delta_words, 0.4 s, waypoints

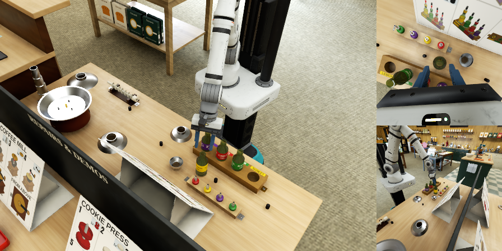R 79 921 788, -7 95 -29, -97 0 23, 46. Camera 1086, 1 72 70, 100 -2 0

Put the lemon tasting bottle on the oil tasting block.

R left 1 down 47 near 5 tipaway 0
